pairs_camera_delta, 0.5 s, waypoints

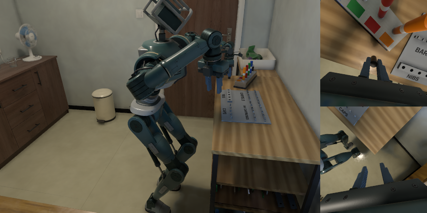R 218 -71 940, 18 82 55, 70 29 -65, 36. L 513 -238 1731, 14 89 44, -7 45 -89, 18. Base. Camera 1486, -5 -89 -45

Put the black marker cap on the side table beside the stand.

R: position x=+0 y=+0 z=+0 | L: position x=+6 y=+28 z=+36 rotation rx=+0.0 ry=-0.2 rz=-0.2 grip=-18
